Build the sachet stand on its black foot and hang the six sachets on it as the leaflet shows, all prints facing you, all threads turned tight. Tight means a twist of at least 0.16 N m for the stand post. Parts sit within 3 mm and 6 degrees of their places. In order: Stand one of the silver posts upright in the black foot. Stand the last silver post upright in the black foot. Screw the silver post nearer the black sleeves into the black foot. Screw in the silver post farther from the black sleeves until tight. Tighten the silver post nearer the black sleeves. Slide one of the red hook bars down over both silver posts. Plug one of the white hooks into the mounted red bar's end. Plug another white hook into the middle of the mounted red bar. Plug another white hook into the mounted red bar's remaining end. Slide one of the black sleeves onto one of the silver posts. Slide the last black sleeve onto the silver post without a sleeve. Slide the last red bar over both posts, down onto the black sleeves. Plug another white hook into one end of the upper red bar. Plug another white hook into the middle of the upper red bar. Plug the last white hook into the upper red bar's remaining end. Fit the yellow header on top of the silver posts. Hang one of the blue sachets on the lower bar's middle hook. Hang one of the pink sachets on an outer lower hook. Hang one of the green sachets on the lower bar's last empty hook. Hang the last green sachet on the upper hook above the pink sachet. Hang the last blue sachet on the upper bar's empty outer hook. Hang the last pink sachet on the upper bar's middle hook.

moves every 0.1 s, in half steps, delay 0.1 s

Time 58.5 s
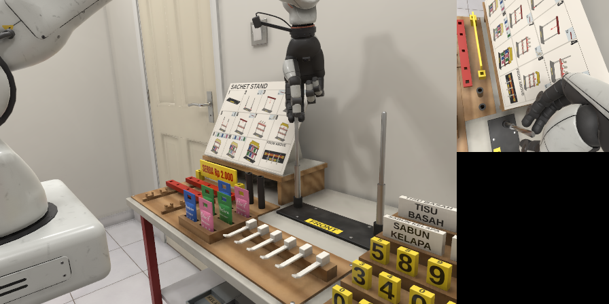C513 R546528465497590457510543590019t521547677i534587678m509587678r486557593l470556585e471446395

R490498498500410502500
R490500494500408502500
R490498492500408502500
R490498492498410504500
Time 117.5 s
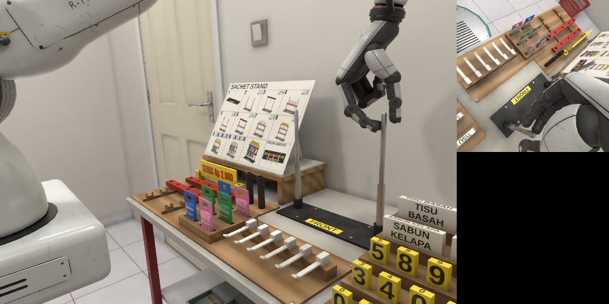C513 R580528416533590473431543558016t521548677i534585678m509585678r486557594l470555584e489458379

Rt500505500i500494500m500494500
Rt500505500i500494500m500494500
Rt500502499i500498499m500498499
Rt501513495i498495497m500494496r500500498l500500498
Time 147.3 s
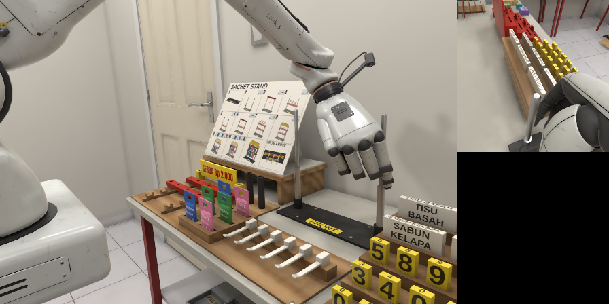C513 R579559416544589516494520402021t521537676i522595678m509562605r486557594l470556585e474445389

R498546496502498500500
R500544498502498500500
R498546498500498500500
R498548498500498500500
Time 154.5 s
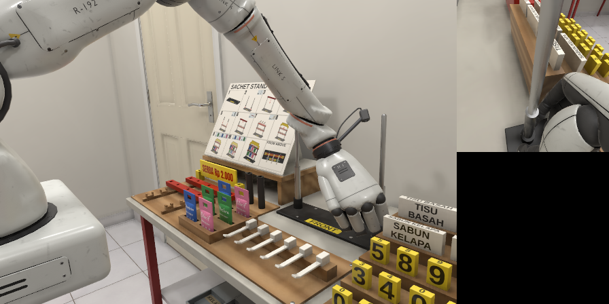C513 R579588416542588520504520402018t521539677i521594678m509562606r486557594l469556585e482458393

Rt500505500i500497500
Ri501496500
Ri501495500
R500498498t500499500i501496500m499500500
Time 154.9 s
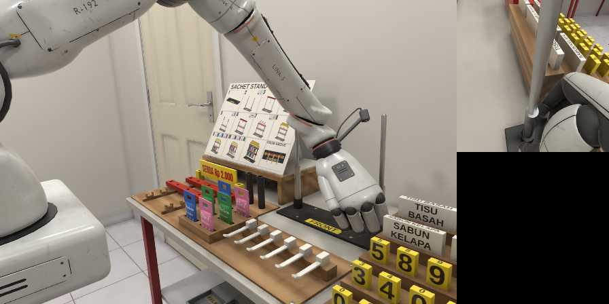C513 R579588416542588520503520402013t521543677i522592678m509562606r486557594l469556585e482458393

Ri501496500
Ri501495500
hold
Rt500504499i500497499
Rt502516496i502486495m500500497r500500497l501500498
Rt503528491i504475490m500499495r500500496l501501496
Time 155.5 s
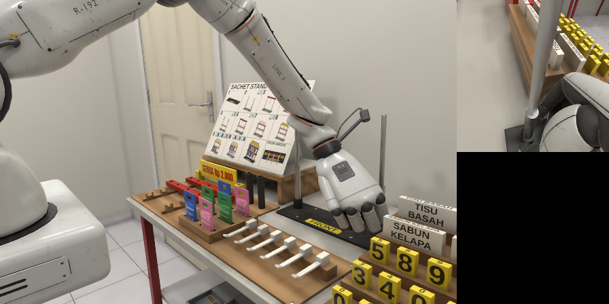C513 R579588416542588520503520402011t521542676i523586678m508562606r486557593l469556585e482458393

R500498500500508500500t503531489i504471488m501500495r500500496
R498498502500522500500m501500495r500500496l501501496
R498496502500532500500i503471488m501500496r500500496l501501497
R498498502502534500500m500500496r500501496l501501497
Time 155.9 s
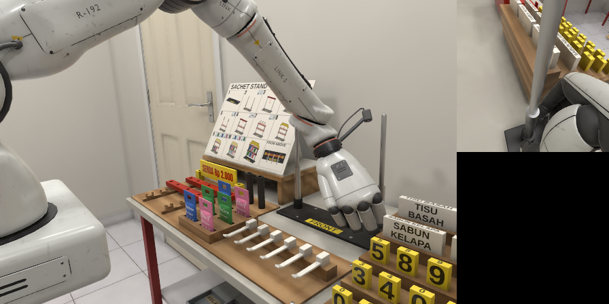C513 R579588416544588515493520402007t520545676i523585677m509562599r486557588l470557579e483461394

R496498502502536500500t507529490m500500496r500501496l500501497
R496498502500536500500m500500496r499501496l500500497
R496500504500536500500t510529490m500500496r499501496l500501497
R498500504502536500500m500500496l500501497
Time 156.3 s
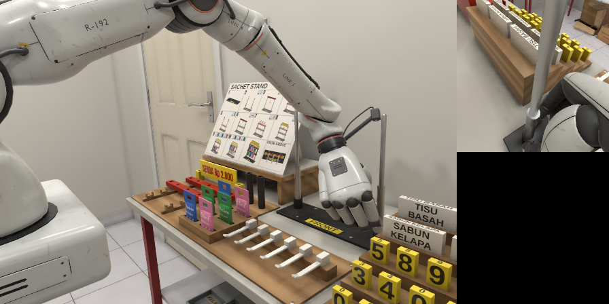C513 R579588416547588503467520408006t515546675i522584677m509562594r486558583l470558575e485469397

R498500504502536500500
R498502504500536500500t514529491i505473489m500501497r500502498l500501498
R498502504500530502500
R498502502502516502500t517528491r500502499
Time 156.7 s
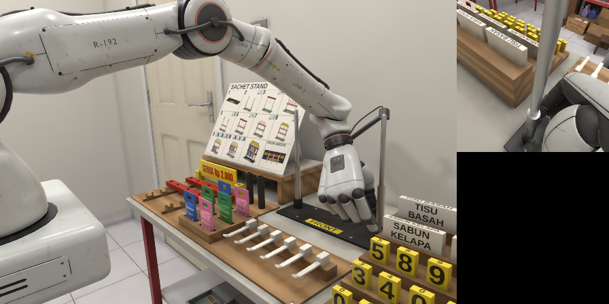C513 R579588416546588490445520419005t512547674i525584678m509563590r486559580l469560572e488480399

R498502498502506500500
hold
Rt519527491i502472488
Rt511515496i501484494
Rt501501500i500498500
Rt500499500i500501500
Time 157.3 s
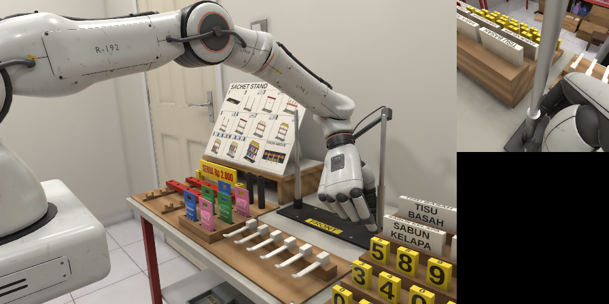C513 R579588416546588489442521422005t512548674i526585678m509564589r486561579l469560572e488484399

Rt500498500i499501500
R498500498i500501500
Rt500498500i500502500
Rt504492501i499508500m500499505r500498503l500499502
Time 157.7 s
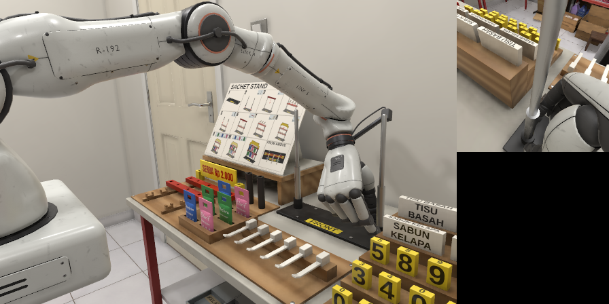C513 R579588416546588489441521422009t512545675i525587678m509564589r486561579l469560572e489484399

Rt507491502i497508500m500499508r500497509l501497507
Rt507495502i497506500m500500508r500499507l500498505
Rt505499501m500500509r500499504l501498507
R500492498500498500500i498502500m500499507r500500503l501499506
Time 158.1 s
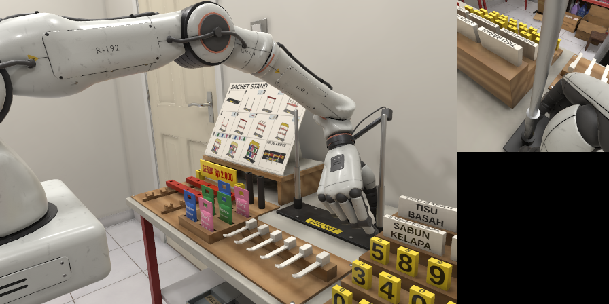C513 R579588416546588489441521422021t519537677i523595678m509563598r486558587l469557578e489484399

R500476498500492500500m500499505l501498504
R500452498500484500500m499500503r500500503l500500502
R498422496500474500500r500500503l500500502
R498400494500468502500r500500503
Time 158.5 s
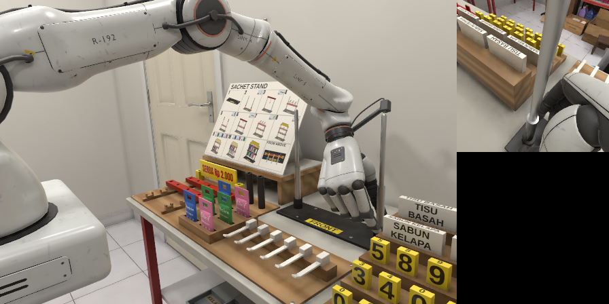C513 R579581416546588493448521417021t521537677i521597678m509562604r486558591l469556583e487478398

R498390494500466504500i500499500m500500501r500500503
R500388494500466504500r500499502
R500388494500466504500
R500386494500464502500
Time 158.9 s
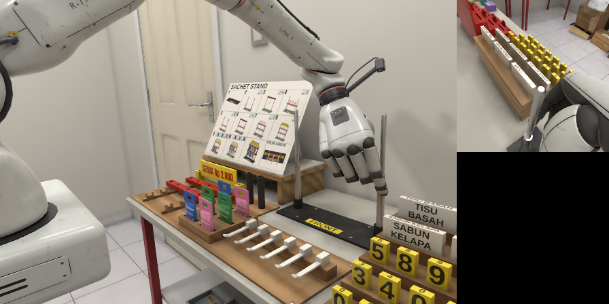C513 R579558416545589506471521407021t521537677i522597678m509561605r486557594l469556585e480455393

R500384494500464502500
R500388494498466504500
R502390494498466504500
R500398498500464504500
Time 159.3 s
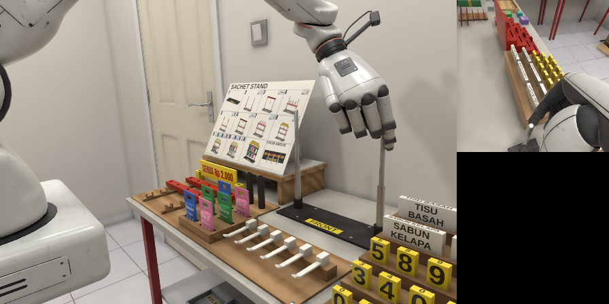C513 R579534416539590518498520402021t521537677i522597678m509561605r486557594l469556585e470438385

R498418504500464504500
R494442510500464506500
R493470516500464508500
R489488520500464510500
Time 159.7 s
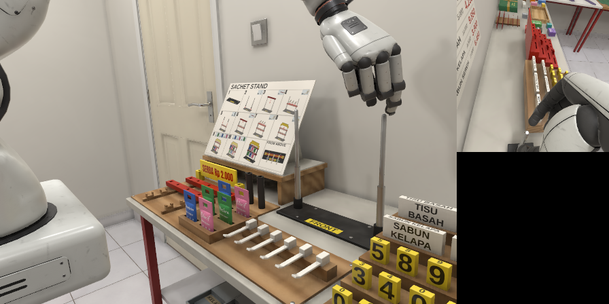C513 R578518418529592527523521405021t521537677i522597678m509561605r486557594l469556585e463429378

R487494523502464510500
R487494523502464510500
R485496523502464510500
R485498525502464510500
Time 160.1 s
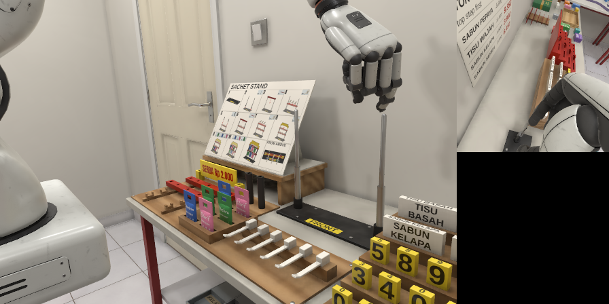C513 R575518423513593533547524415021t521537677i522597678m509561605r486557594l469556585e461427376

R485496525502462508500
R485496525502462506500
R485496523502462506500
R485498523502464506500
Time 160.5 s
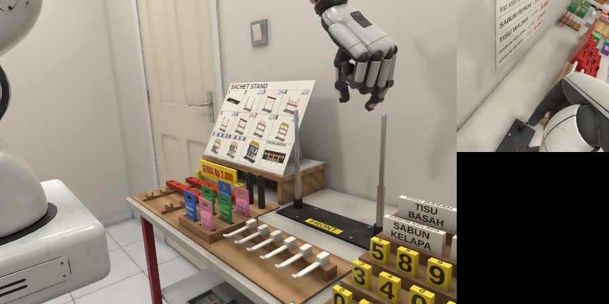C513 R571517429497594535567528431021t521537677i522597678m509561605r486557594l469556585e460426375

R485498525504464506500
R483498527504462506500
R483496525504462504500
R483496527504462504500
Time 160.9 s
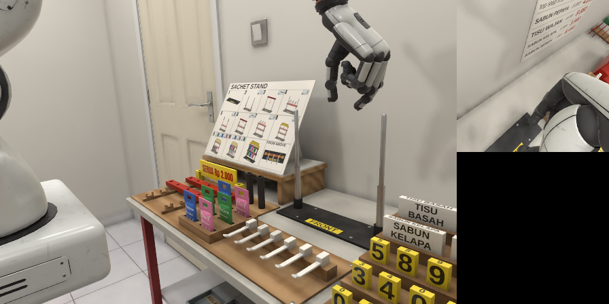C513 R567517435483593533582532453021t521537677i522597678m509561605r486557594l469556585e460426374

R483498527504464504500
R483500527504464502500
R483498527506462502500
R483496527506462502500
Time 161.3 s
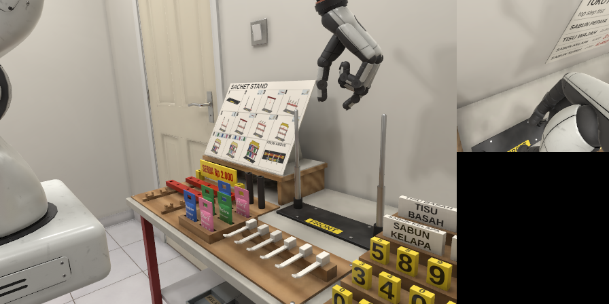C513 R563517441472592528591535479021t521537677i522597678m509561605r486557594l469556585e461427374

R483496527506464502500
R481498529506462502500
R481498529508462500500
R481498529508464500500
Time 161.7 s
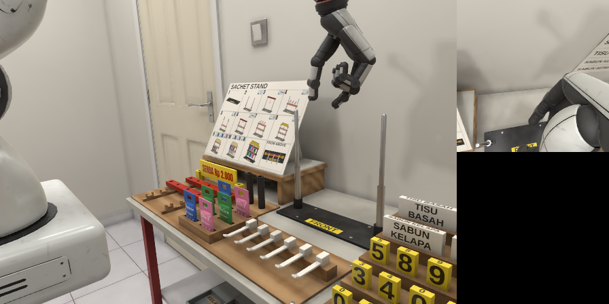C513 R559517447463591522593536507021t521537677i522597678m509561605r486557594l469556585e463428375

R481498527508464500500
R481498527508464500500
R481498527510464498500
R479498527510464498500
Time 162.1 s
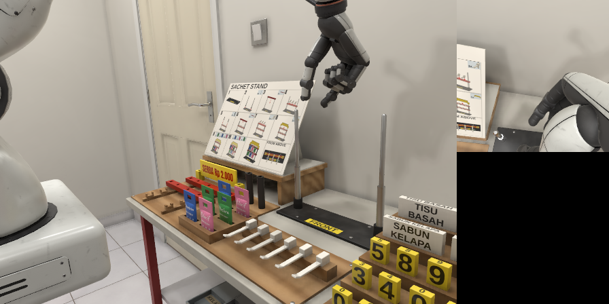C513 R555517453459590515587534534021t521537677i522597678m509561605r486557594l469556585e465430376

R479498527510464498500
R479498527510464498500
R479500527512464498500
R479500527512466498500
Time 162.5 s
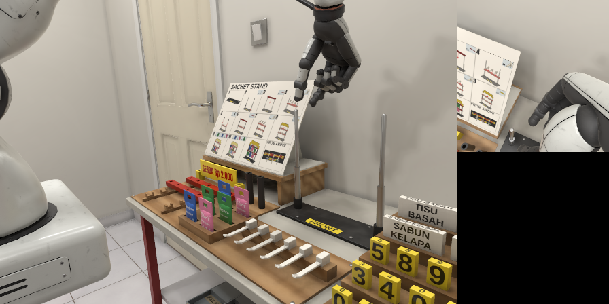C513 R551517459458590509575529560021t521537677i522597678m509561605r486557594l469556585e467432378

R479504525512466498500
R481518521512470500500
R487542515510478502500
R492570506508486504500
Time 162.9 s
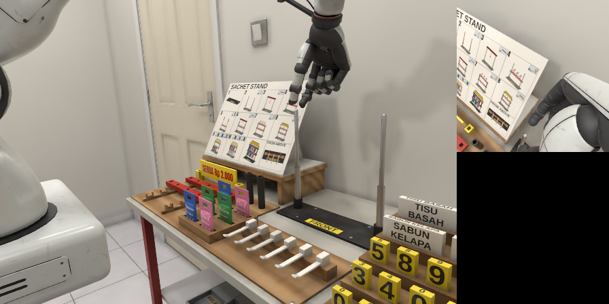C513 R547520464458591505558522578021t521537677i522597678m509561605r486557594l469556585e470436380

R496592500506494504500
R498608496506498504500l501500500
R498612496504498504500
R500612496502498502500
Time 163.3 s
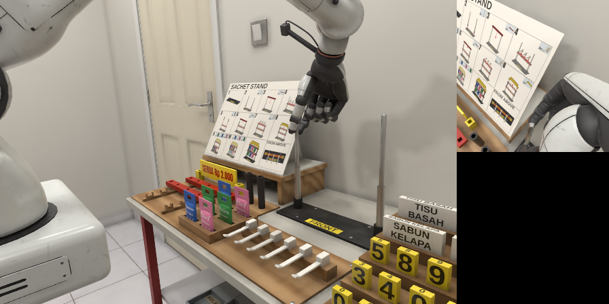C513 R546540465455589506553521582021t521537677i522597678m509561605r486557594l470556585e476442382

R500614498500498500500
R498612498500496500500
R498612498
R500604498502496498500
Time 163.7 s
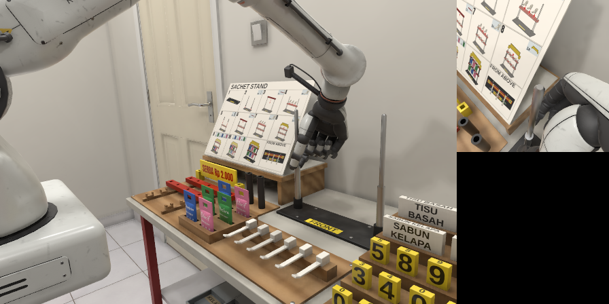C513 R546565465454589504549522584021t521537677i522597678m509561605r486557594l470556585e483453386

R500590498502496498500
R500576498500496498500
R500560498500496498500
R500540500500496498500
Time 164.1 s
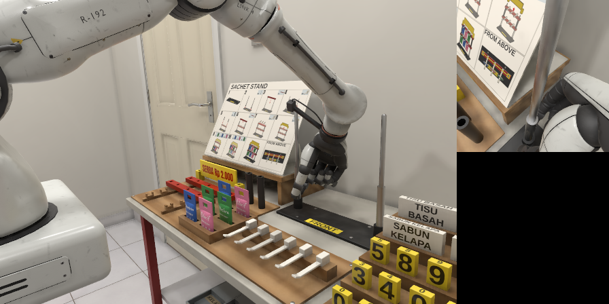C513 R546584465454589502546522586021t521537677i522597678m509561605r486557594l470556585e488465389

R500524498
R498514498502498498500
hold
R498502498500500500500
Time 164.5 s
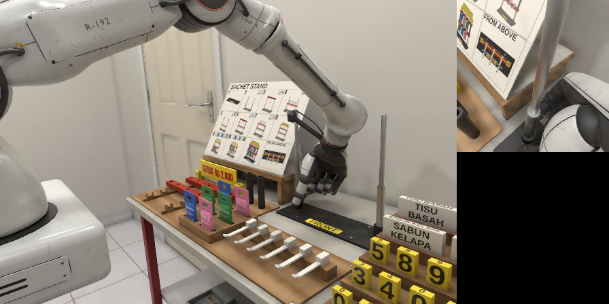C513 R546588465455589502544521587020t521537677i522596678m509561605r486557594l470556585e490470390

hold
hold
Rt500505500i500495500
hold
Rt501505500i501495500
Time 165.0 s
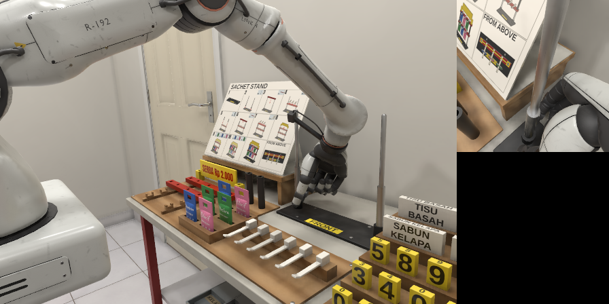C513 R547588465455589502544520587018t521538677i522595678m509561605r486557594l470556585e490470390

Rt501504500i501495500m499500500
Rt500504500i500495500
Rt500501500i499500500
Rt501510497i501490497m500500498r500501498l500500498
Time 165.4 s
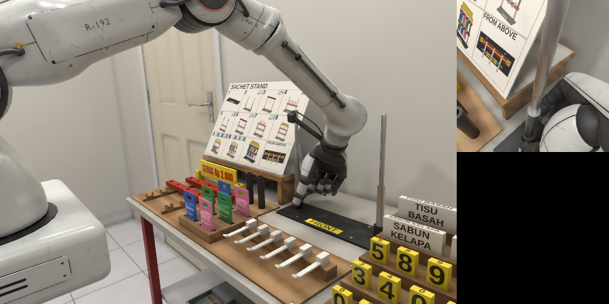C513 R546589465454589502544521587010t521544677i522589678m508561605r486557594l470556585e490470390

Rt502521493i503478492m501500496r500500496l500500496
Rt503526491i504473490m501500495r500500496l501500496
Rt503522493i503477492m501500495r500500496l501501496
R500498496500506500500t503525492i503475491m500500495r500500496l501501496
R498496494500520500500t504528490i504472489m500500496r500500496
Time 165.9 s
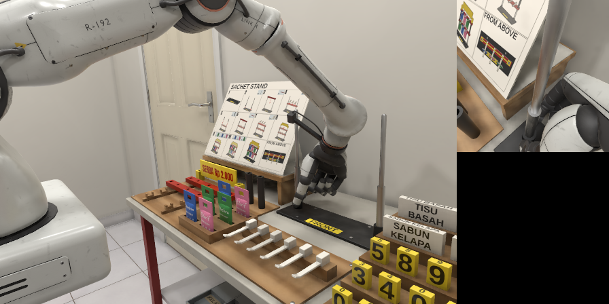C513 R546589465454589502544521587008t521546676i523587678m509562599r486557589l470557580e490470390

R498496492500532500500t504529489i505470488m500500496r499501496l500501497
R498498492500536500500m500500496r499501496l500501497
R498496492500536500500t506528490m500500496r500501496l500501497
R498496494498536500500m500500496r500501496l500501497
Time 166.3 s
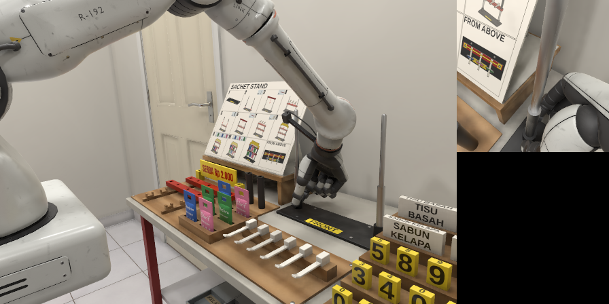C513 R546589465456589513563520575006t518547675i525588678m509562594r486557584l470558575e487463389

R498498494498536498500
R498498494498536498500t509527491m500502498r499502498l500501498
R496498494500534500500t509524492i502473490m500502498
R496498494500536500500t510518495i501479493m500502498r499502499
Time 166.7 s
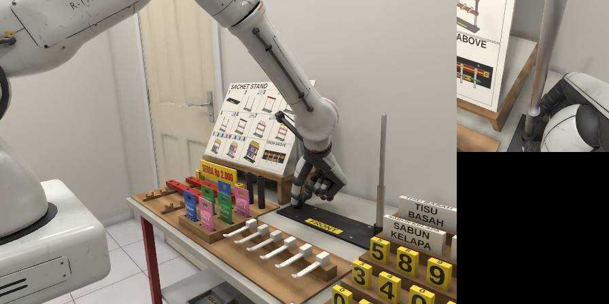C513 R546589464461589524580520556006t517548675i525587678m509563590r486559580l469559572e483456388

R496498494498536500500i501480493r500502499
R494498494498534500500t511522493i502477491
R494500496498528498500t512525492i503474490
R494500496498516498500t512528490i504472489
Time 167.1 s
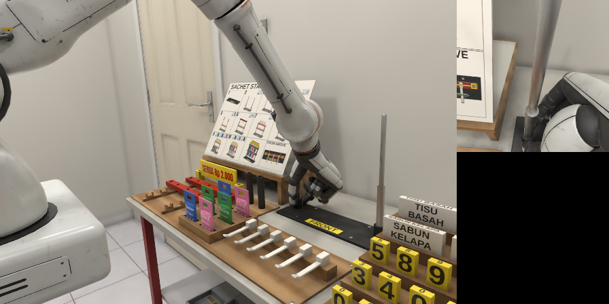C513 R546589464468588534592520534007t517547675i523586678m509564588r486561579l469559572e479451389

Rt513528490
hold
hold
Rt507516496i501484495
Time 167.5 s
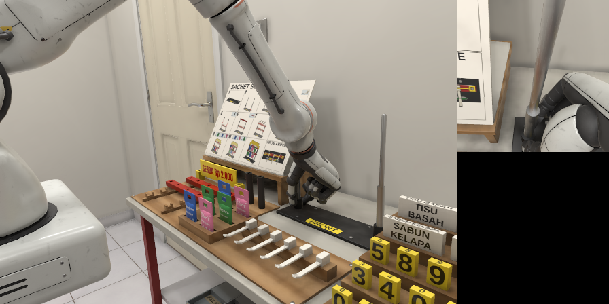C513 R546589464470589535593520530006t517548675i524586678m509564588r486561579l469559572e478450390

Rt501501500i500498500
Rt500499500i500501500
Rt500499500i500501500
R498500498t501498500i500501500
